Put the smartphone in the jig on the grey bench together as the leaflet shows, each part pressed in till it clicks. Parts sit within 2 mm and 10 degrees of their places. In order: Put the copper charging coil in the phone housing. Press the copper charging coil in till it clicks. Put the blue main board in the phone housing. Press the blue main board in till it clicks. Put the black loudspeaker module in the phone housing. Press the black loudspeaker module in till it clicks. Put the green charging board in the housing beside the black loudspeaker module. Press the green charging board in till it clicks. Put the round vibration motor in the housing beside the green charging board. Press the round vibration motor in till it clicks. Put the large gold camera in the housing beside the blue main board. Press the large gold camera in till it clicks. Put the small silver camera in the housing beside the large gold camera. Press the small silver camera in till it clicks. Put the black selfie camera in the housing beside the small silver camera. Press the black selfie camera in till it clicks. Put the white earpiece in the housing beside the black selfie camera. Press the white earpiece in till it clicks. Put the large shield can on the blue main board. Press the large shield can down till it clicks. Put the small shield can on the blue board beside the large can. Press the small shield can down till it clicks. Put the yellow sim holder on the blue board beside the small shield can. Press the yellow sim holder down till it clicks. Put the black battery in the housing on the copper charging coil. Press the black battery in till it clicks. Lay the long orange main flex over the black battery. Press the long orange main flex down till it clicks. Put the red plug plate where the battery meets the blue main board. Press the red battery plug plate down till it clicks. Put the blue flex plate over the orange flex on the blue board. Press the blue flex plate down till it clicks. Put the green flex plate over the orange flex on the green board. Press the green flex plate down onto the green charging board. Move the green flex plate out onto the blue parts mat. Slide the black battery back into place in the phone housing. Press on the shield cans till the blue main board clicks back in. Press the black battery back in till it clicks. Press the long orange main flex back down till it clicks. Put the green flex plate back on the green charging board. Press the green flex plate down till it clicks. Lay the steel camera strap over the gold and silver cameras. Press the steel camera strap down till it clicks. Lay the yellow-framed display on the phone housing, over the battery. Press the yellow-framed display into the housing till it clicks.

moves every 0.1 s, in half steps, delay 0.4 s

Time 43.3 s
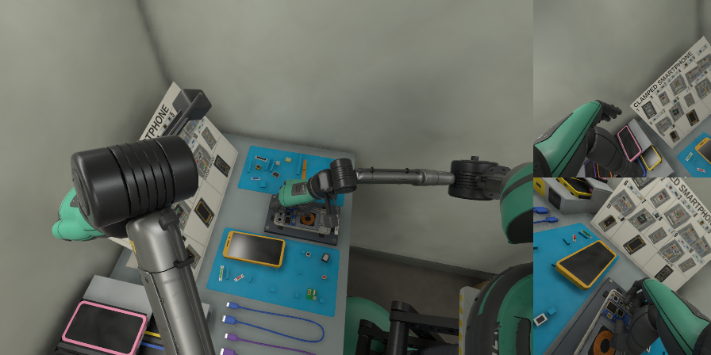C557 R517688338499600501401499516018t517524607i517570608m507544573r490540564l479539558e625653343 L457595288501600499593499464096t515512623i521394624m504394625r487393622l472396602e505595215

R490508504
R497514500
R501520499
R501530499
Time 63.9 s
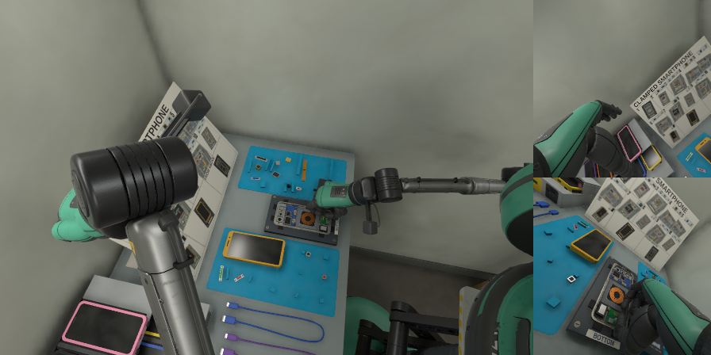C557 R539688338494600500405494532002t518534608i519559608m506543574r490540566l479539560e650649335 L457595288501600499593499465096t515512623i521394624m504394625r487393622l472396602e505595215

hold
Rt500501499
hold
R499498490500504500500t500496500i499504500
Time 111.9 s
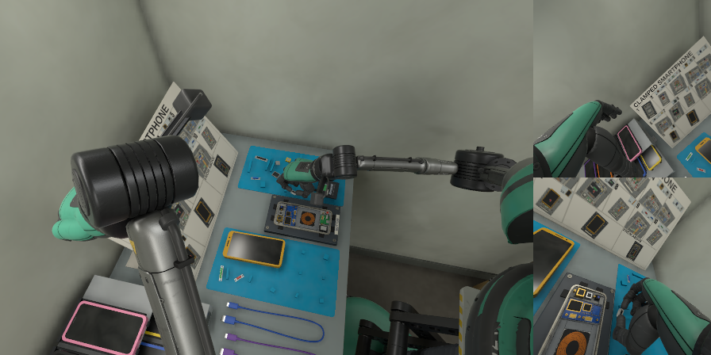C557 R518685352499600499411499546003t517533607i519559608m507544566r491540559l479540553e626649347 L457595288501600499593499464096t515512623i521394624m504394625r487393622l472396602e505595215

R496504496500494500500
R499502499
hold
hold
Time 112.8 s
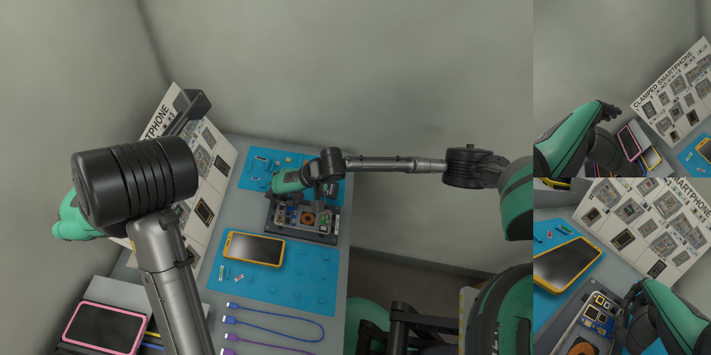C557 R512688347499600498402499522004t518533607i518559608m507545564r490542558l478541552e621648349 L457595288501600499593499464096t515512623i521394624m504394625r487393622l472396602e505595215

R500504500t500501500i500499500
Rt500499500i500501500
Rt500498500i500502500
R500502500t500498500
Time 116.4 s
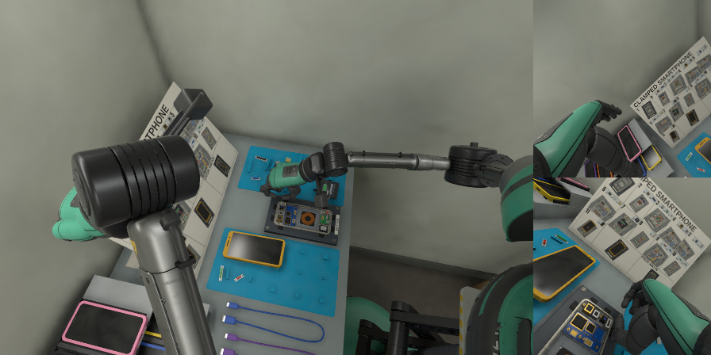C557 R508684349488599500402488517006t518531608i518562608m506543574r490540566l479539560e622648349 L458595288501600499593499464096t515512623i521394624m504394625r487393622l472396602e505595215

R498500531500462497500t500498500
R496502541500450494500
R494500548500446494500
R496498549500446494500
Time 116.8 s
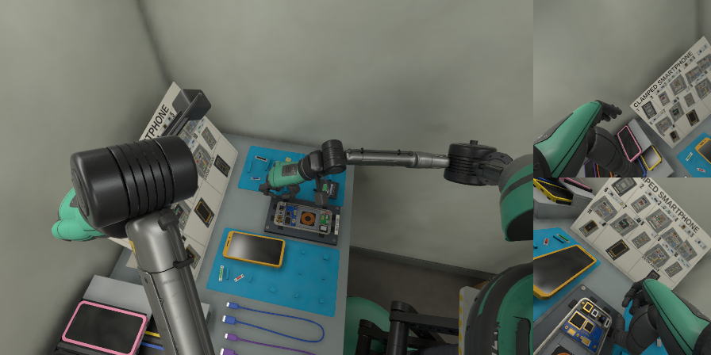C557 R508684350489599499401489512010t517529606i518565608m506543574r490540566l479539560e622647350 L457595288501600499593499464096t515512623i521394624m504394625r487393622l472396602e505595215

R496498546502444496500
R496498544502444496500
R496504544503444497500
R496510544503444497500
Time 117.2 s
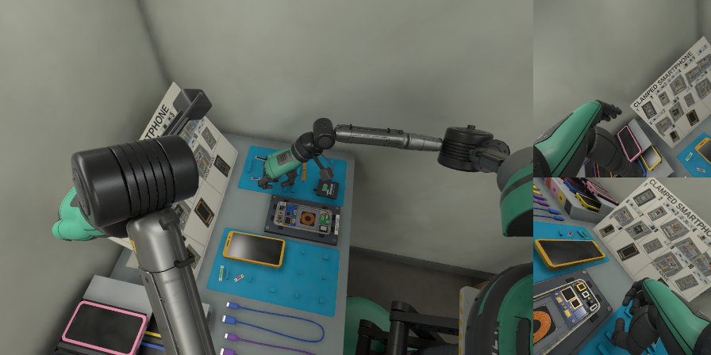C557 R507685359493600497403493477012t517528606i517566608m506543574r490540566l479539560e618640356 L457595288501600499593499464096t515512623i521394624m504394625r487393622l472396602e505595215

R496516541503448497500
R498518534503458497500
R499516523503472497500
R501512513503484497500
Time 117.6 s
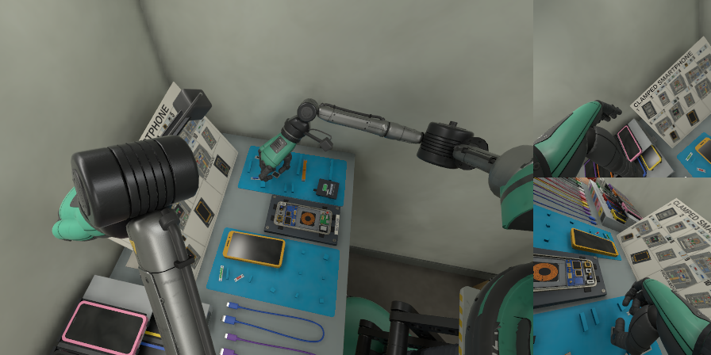C557 R506685369497600497420496440012t517528606i517566608m506543574r490540566l479539560e605638357 L457595288501600499593499464096t515512623i521394624m504394625r487393622l472396602e505595215

hold
R501502501
hold
hold
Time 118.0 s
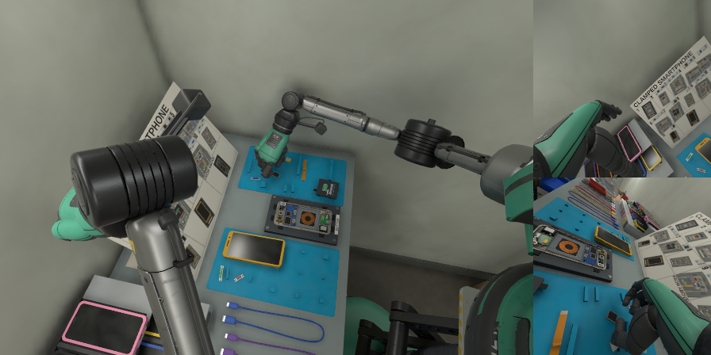C557 R505689375499600498439498421012t517528606i517566608m506543574r490540566l479539560e590633355 L457595288501600499593499464096t515512623i521394624m504394625r487393622l472396602e505595215

hold
R506516498
R509532495
R507532496
R501520499t500503500i500497500
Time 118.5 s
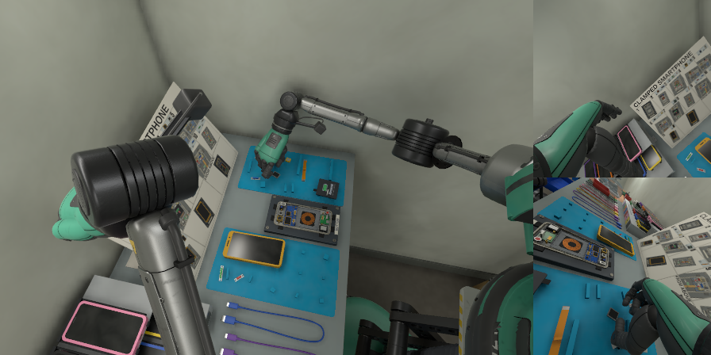C557 R506689375500600499440499420012t517528606i517566608m506543574r490540566l479539560e588633355 L457595288501600499593499464096t515512623i521394624m504394625r487393622l472396602e505595215

Rt501505500i501495500
R500502500t500504500i500495500
Rt500503500i501495500
Ri501495500
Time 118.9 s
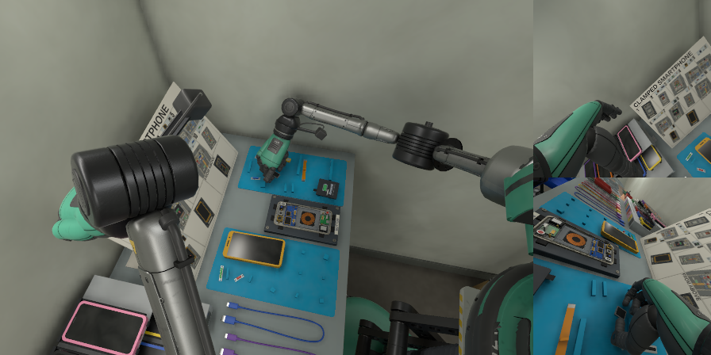C557 R507695375500600499440499420012t517528606i517566608m506543574r490540566l479539560e589634354 L457595288501600499593499464096t515512623i521394624m504394625r487393622l472396602e505595215

Rt500502500i501495500
Rt500499499i500498499r500500499
Rt500501498i500497498m500500498r500500497l500500497
Rm501500497l501500497
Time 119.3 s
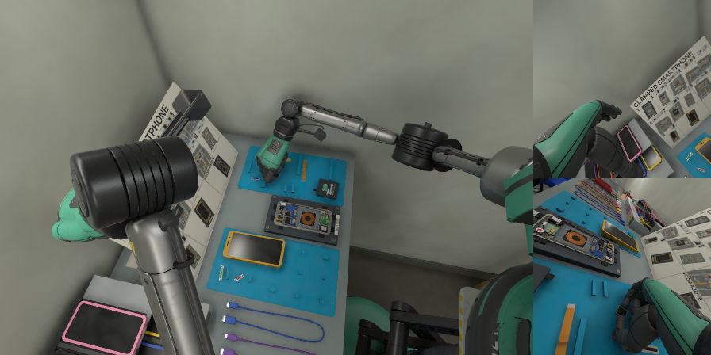C557 R507695374500600499440499420005t517533606i518561608m506543574r490540566l479539560e588635354 L457595288501600499593499464096t515512623i521394624m504394625r487393622l472396602e505595215

R500494500t501504499i501496499r500500497
R500488500500502500500m500500497r500500497l501501497
R501488499500512500500m500500497r500500497
R502494496500524500500m500500497r500500497l500500498
R503498495500538500500t500504498i500496498m500500497r500501497l500500498
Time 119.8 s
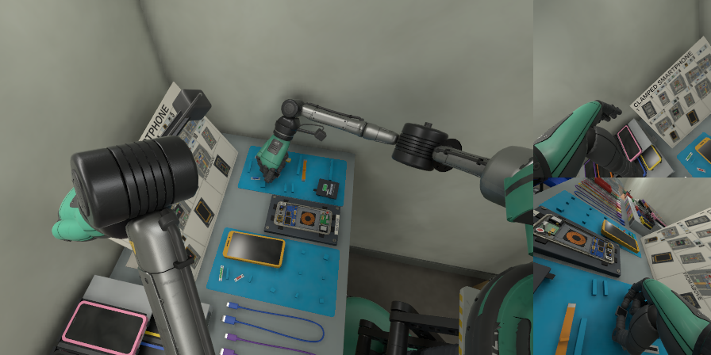C557 R507695374500600499440499420005t518532606i518560608m506543572r490540564l479539558e588635354 L457595288501600499593499464096t515512623i521394624m504394625r487393622l472396602e505595215

R503500495500550500500
R505500493500556500500m500501498l500501498
R503500492500558503500
R503500492500558503500m500501498r499501499l500501499
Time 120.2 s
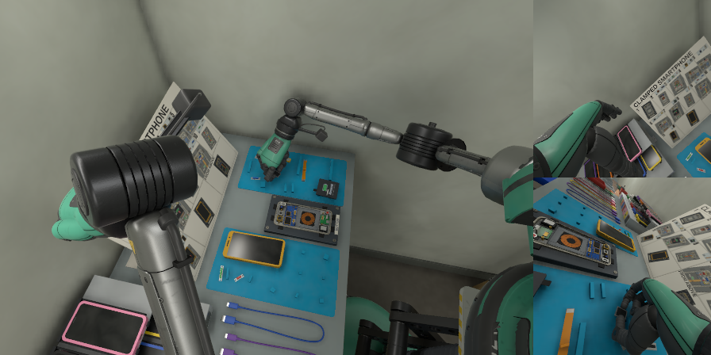C557 R507694374500600499433499425005t518532607i519560608m507543568r490540560l479540555e593636355 L457595288501600499593499464096t515512623i521394624m504394625r487393622l472396602e505595215

R503500492500558500500
R506500492500558500500
R505500493500558500500
R503500492499552501500
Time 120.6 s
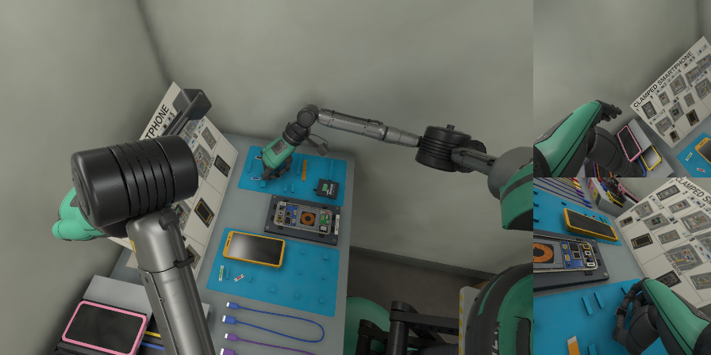C557 R508694373499600499410499456005t518532607i518560608m506544566r490541558l479541552e606639356 L457595288501600499593499464096t515512623i521394624m504394625r487393622l472396602e505595215

R502500493499544501500
R502502496500530500500
R501502499499518499500
R501504499
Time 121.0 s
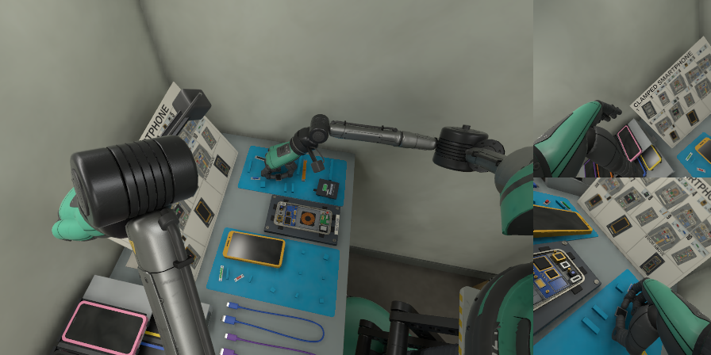C557 R509694371499600499400499497005t518532607i518560608m506545564r490542558l478541552e616640356 L457595288501600499593499464096t515512623i521394624m504394625r487393622l472396602e505595215

R501506499500502500500t500503498i501497498
R501506499t500501499i500499499
Rt500499500i500501500
Rt500498500
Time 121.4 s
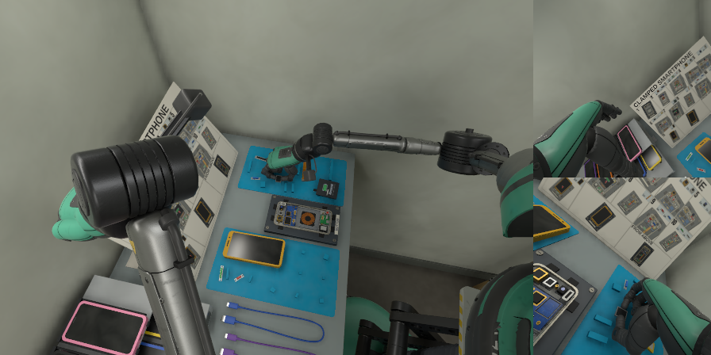C557 R509694371498600499402498521005t518532607i518560608m506545564r490542558l478541552e618642355 L457595288501600499593499464096t515512623i521394624m504394625r487393622l472396602e505595215

Rt500497500i500502500
Rt500497500i500503500
Ri499504500m500500501
hold
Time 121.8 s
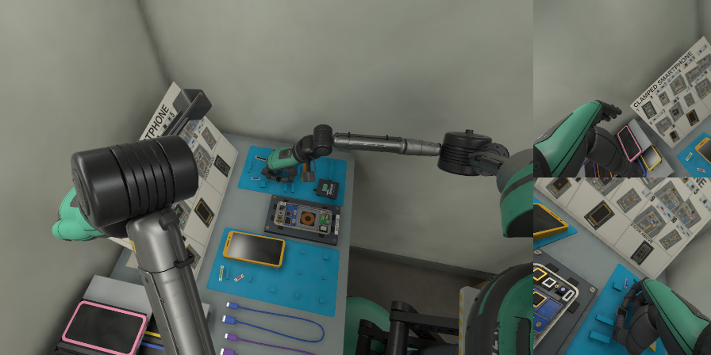C557 R509695370498600499402498522005t518532606i518560608m506545564r490542558l478541552e618642354 L457595288501600499593499464096t515512623i521394624m504394625r487393622l472396602e505595215

R500498500
R500488500i500501500
R500480500500498500500t500497500i500504500m500500501r500499502l500499501
R499482501500490500500t499496500m500499505r500500503l500499504
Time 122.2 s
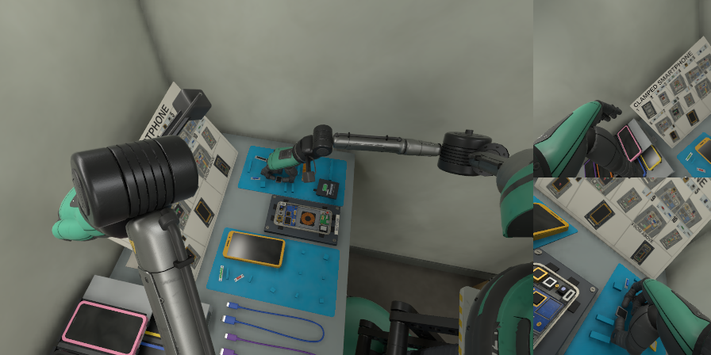C557 R509695370498600499402498522010t518529606i518563608m506545564r490542558l478541552e618642354 L457595288501600499593499464096t515512623i521394624m504394625r487393622l472396602e505595215

R499492501500478500500t499497500m500500506r500500504l500499503
R499496501500462500500m500500506r500500502
R497496500500448500500m500500504r500500502l500500502
R497496500500442500500r500500502
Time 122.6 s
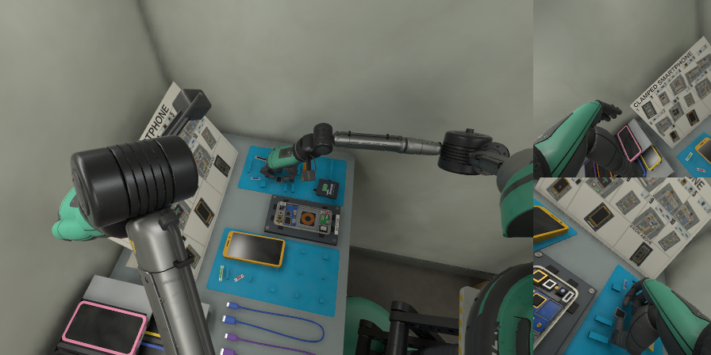C557 R509693370498600499402498521012t518528606i517566608m506545565r490541558l478541552e618642355 L457595288501600499593499464096t515512623i521394624m504394625r487393622l472396602e505595215

R497496500500442500500m500500502
R499496499500442500500m500500501r500500502l501500502
R499496499500442500500r500500502
R497494500500442500500
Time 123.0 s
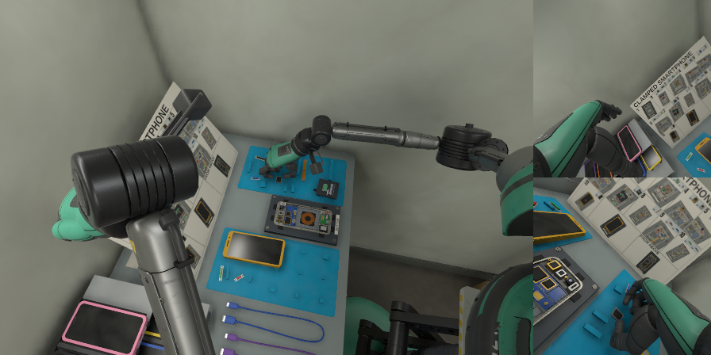C557 R509692371499600499400498496016t517525606i517568608m506544572r490541562l478540556e616639357 L457595288501600499593499464096t515512623i521394624m504394625r487393622l472396602e505595215

R497494500500442500500r500499501l500500501
R497496500500442500500r500499501l500499501
R499496499500442500500
R499496499500442500500r500500501
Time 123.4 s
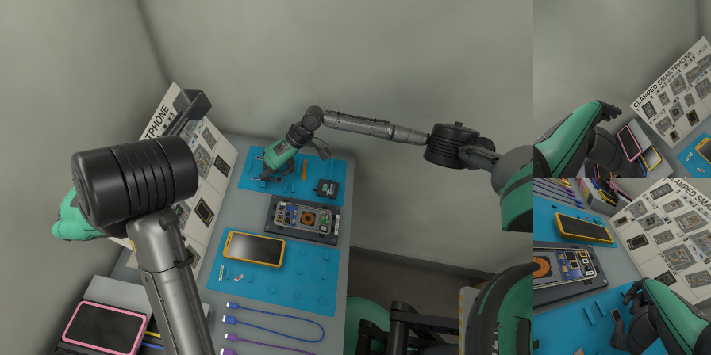C557 R508691370499600498411498455016t517525606i517568608m506544574r490541564l478540558e608638357 L457595288501600499593499464096t515512623i521394624m504394625r487393622l472396602e505595215

R499496499500444500500l501500500
R497494500503448500500
R500494500503456500500
R500496500500470500500
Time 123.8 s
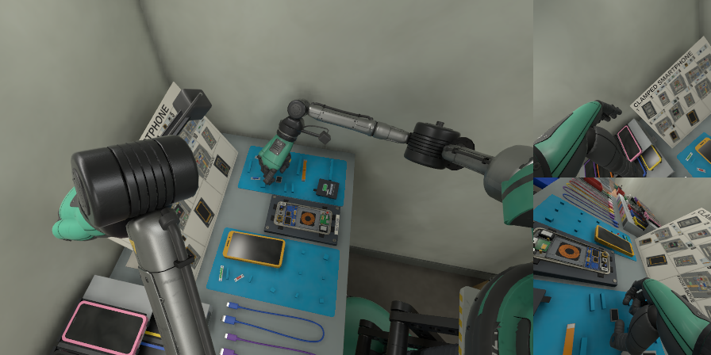C557 R508691370499600498438498422016t517525606i517568608m506544574r490540566l478539559e595636356 L457595288501600499593499464096t515512623i521394624m504394625r487393622l472396602e505595215

R500500500500484500500
R500500500501494499500
hold
R500498500500500500500
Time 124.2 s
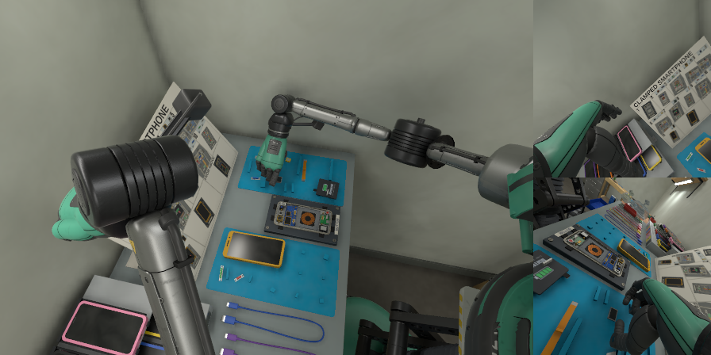C557 R507690370499600499471499404016t517525606i517568608m506544574r490540566l479539559e581630353 L457595288501600499593499464096t515512623i521394624m504394625r487393622l472396602e505595215

hold
hold
R506516498500496500500
R511530498500494500500
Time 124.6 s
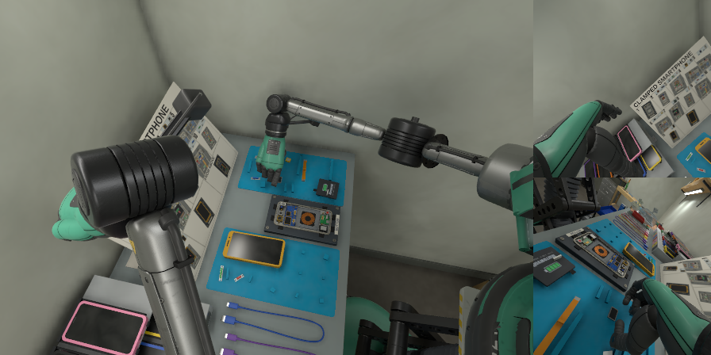C557 R507689370500600500478500402016t517525606i517568608m506544574r490540566l479539559e578628352 L457595288501600499593499464096t515512623i521394624m504394625r487393622l472396602e505595215

R509530498
R503518500
R500508500
hold
hold
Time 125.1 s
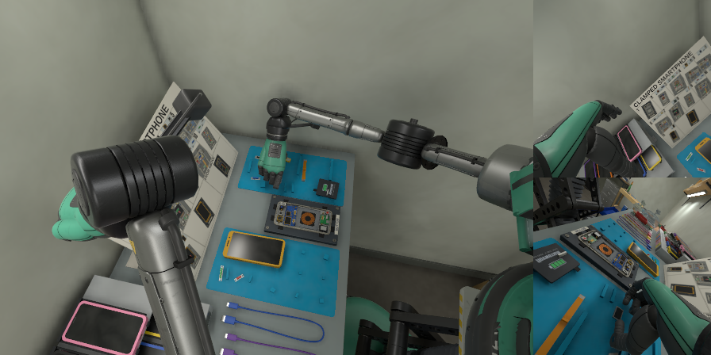C557 R509693370500600499481499402016t517525606i517568608m506544574r490540566l479539559e577629351 L457595288501600499593499464096t515512623i521394624m504394625r487393622l472396602e505595215

Rt500503500i500497500
Rt500505500i500495500
Ri500495500
Ri500495500
Ri501495500
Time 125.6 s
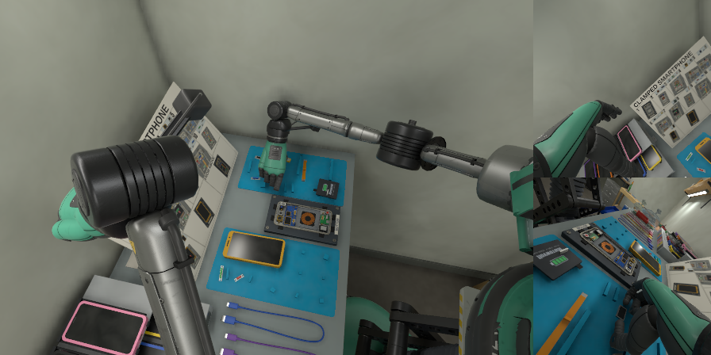C557 R509695370500600500481499402016t517525606i518568608m506544574r490540566l479539559e577629350 L457595288501600499593499464096t515512623i521394624m504394625r487393622l472396602e505595215

Rt500497500i500499500
Rt500500499i500498499m500500499r500500499l500500499
Rt500503498i500498498m500500497r500500497l500500497
Rt501504499i501496498
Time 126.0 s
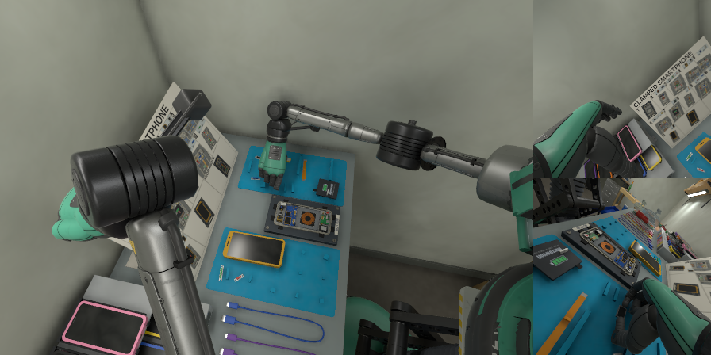C557 R509695370500600500481500402009t517529606i518563608m506544574r490540566l479539559e577629350 L457595288501600499593499464096t515512623i521394624m504394625r487393622l472396602e505595215

R500494500m500500497r500500497
R500482497m500500497r500500497l501501498
R503456482m500500497l501501498
R505438461t499503498m500500497r500500497l501501498
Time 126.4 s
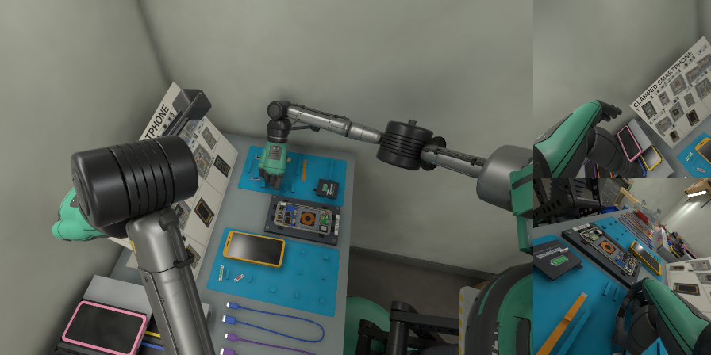C557 R509695370500600500481500402009t517529606i518562608m507544572r490540564l479539558e577629350 L457595288501600499593499464096t515512623i521394624m504394625r487393622l472396602e505595215

R511452431m500500497l500500498e564524521
R516478409
R516496398m500501497r500501498l500501498
R515500399
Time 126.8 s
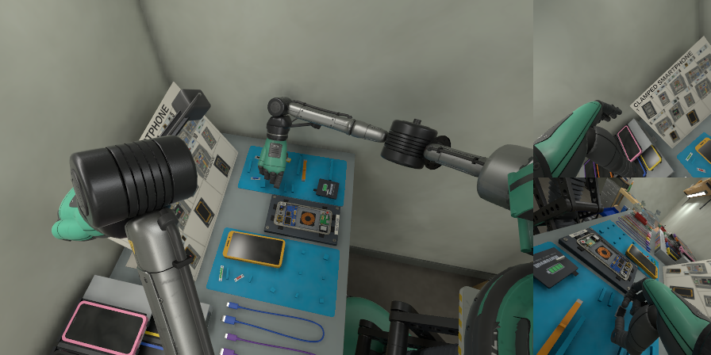C557 R509689367500600500481500402009t518530607i518562608m507544568r490540561l479540555e580630352 L457595288501600499593499464096t515512623i521394624m504394625r487393622l472396602e505595215

R513510409
R510518424r500501499
R507520448
R505516472
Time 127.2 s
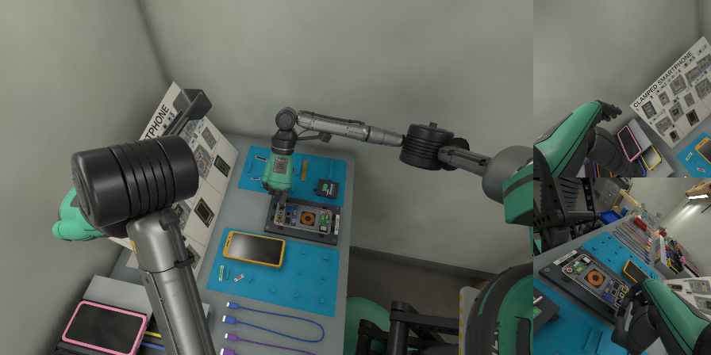C557 R512684349499600500481500402009t518530607i518562608m507545565r490541559l479541553e593636355 L457595288501600499593499464096t515512623i521394624m504394625r487393622l472396602e505595215

R501510489
hold
R500500500
hold
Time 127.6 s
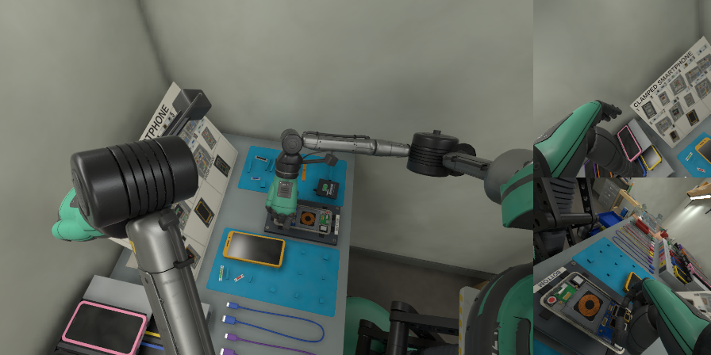C557 R514688335500600500481499402009t518530607i518562608m507545564r490542557l479541552e598641353 L457595288501600499593499464096t515512623i521394624m504394625r487393622l472396602e505595215

hold
R500506500
R499510499
R499512499500498500500
R500508500t500502499i501496499
Rt500501500i500499500
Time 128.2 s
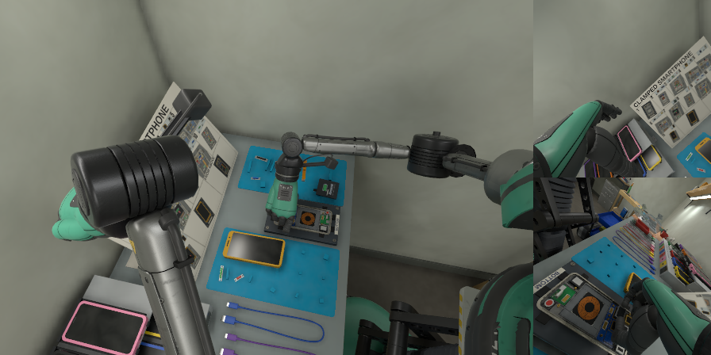C557 R514689334500600499481499402009t518530607i518562608m507545564r490542557l479541552e598641353 L457595288501600499593499464096t515512623i521394624m504394625r487393622l472396602e505595215

R500502500t500499500i500501500
Rt500498500i500502500
hold
hold
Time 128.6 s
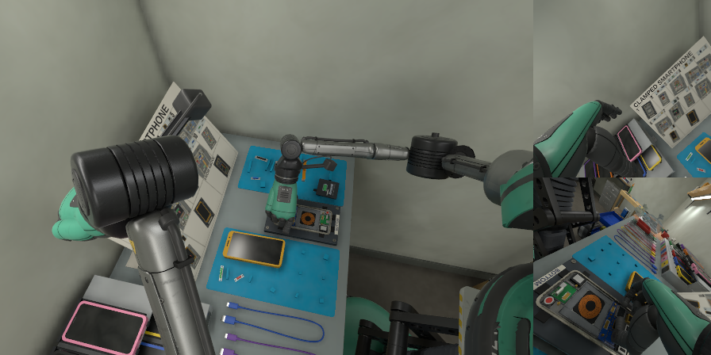C557 R514691334499600499481499402009t518530607i518562608m507545564r490542557l479541552e598642352 L457595288501600499593499464096t515512623i521394624m504394625r487393622l472396602e505595215

R500500500i499502501
R500494500
R500488500i499502501
R493484501i500502501m500499502r500499502l500499501
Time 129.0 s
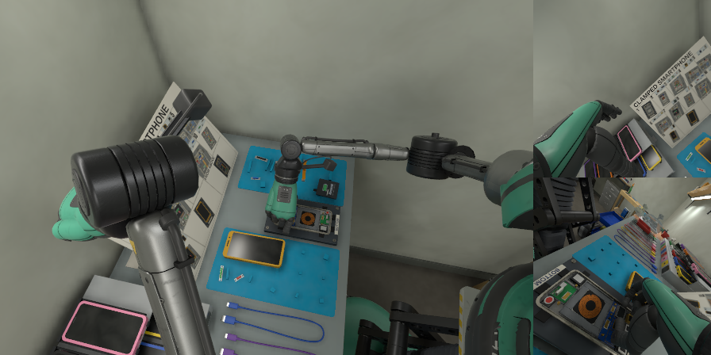C557 R514691334499600499481499402011t518528607i519563607m507545564r490542557l479541552e598642352 L457595288501600499593499464096t515512623i521394624m504394625r487393622l472396602e505595215

R486484502t500501500i500501500m500499505r500500503l500499504
R489490502m500499507r500499503
Rm500500506
Rt500500499m500500505r500500502l500500502
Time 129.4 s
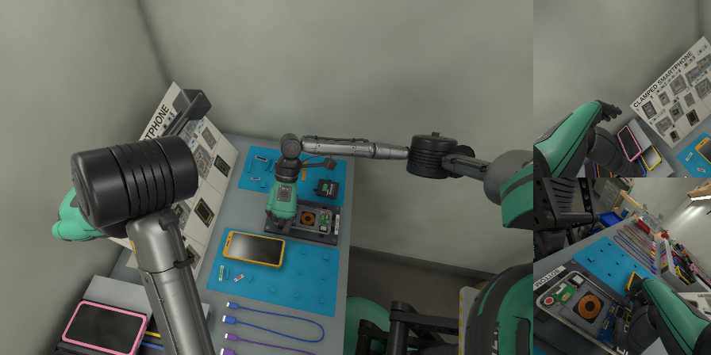C557 R514689334500600499481499402012t518528607i518565608m507545564r490542557l479541552e598642352 L457595288501600499593499464096t515512623i521394624m504394625r487393622l472396602e505595215

Rr500500502
R502500496497500500500l500500502
R505504482489500502500r500500502
R508508466480500504500r500500502
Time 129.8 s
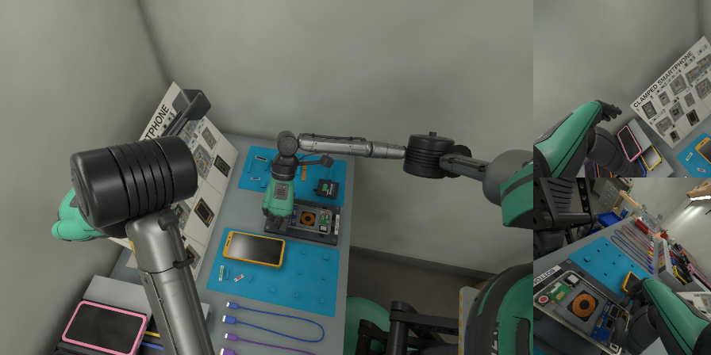C557 R512688334500600499481499402011t518529607i518566608m507544572r490541561l478540556e596641352 L457595288501600499593499464096t515512623i521394624m504394625r487393622l472396602e505595215

R506514473484500503500r500500502l500500501
R504516489r500500502
R501520499l501499501
R501524499t500500501i500499500r500499501l501499501
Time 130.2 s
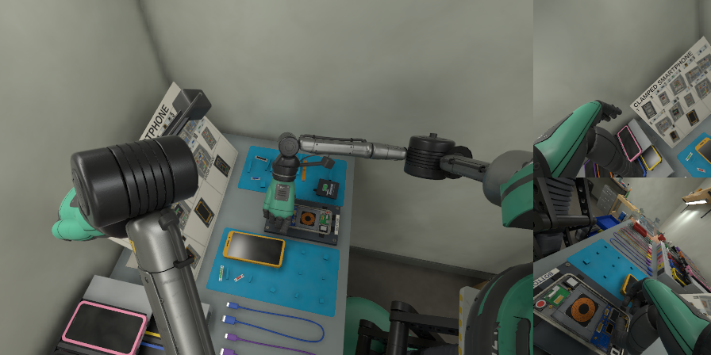C557 R512688331499600494481493402011t518528606i518566608m507544574r490541563l478540558e596642352 L457595288501600499593499464096t515512623i521394624m504394625r487393622l472396602e505595215

R501528499
R500532497t500499504
R502532496t500498505
R500528494t500497506
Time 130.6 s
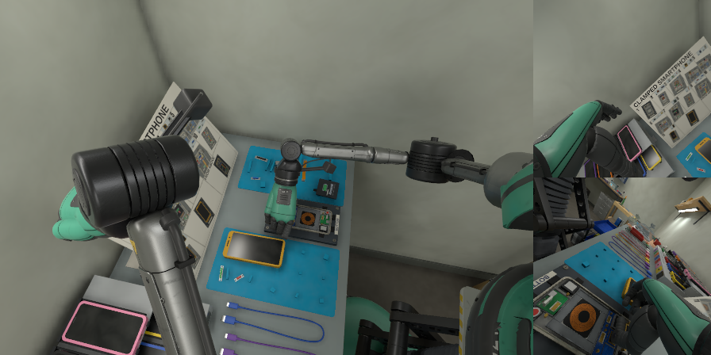C557 R513691329497599489481489402010t518530604i518566608m507544574r490541566l478540559e598644350 L458595288501600499593499464096t515512623i521394624m504394625r487393622l472396602e505595215

R500508494t500496507
R500486494t500495507
R495470497t500495506
R490462501
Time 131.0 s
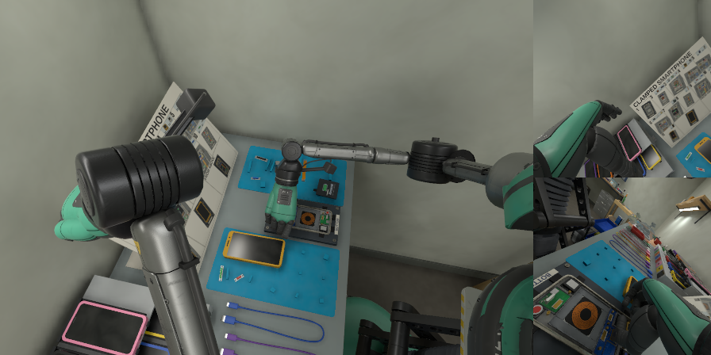C557 R513691330496599490481490402008t517531602i518565608m507544574r490540566l479539560e598644350 L458594288500600499593499464096t515512623i521394624m504394625r487393622l472396602e505595215

R493472501t500501498
Rt500502497
R500498500t500502497
hold
